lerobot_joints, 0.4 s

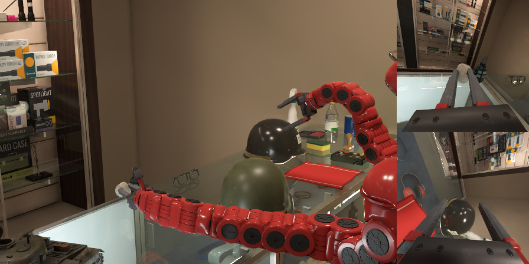R joints 70 34 -24 15 21 -32 105, 732 -425 1202, 86 -7 -51, 47 -28 84, 80. L joints -18 31 22 2 75 -16 123, 939 209 1051, 94 -34 -9, -30 -90 31, 23. Torso joints 519. Camera -171 1182 1577, 62 -75 -23, -77 -63 -2
{"right_j1.pos": 70.3, "right_j2.pos": 34.3, "right_j3.pos": -24.0, "right_j4.pos": 15.0, "right_j5.pos": 20.6, "right_j6.pos": -32.4, "right_j7.pos": 105.5, "right_grip.pos": 100, "left_j1.pos": -18.3, "left_j2.pos": 30.5, "left_j3.pos": 22.3, "left_j4.pos": 1.7, "left_j5.pos": 75.1, "left_j6.pos": -15.9, "left_j7.pos": 123.3, "left_grip.pos": 29, "t1.pos": 519.3}

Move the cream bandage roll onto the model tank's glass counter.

{"right_j1.pos": 70.0, "right_j2.pos": 34.4, "right_j3.pos": -23.6, "right_j4.pos": 15.0, "right_j5.pos": 21.1, "right_j6.pos": -32.4, "right_j7.pos": 105.7, "right_grip.pos": 100, "left_j1.pos": -18.5, "left_j2.pos": 30.7, "left_j3.pos": 22.4, "left_j4.pos": 1.5, "left_j5.pos": 74.5, "left_j6.pos": -16.0, "left_j7.pos": 123.3, "left_grip.pos": 27, "t1.pos": 519.2}
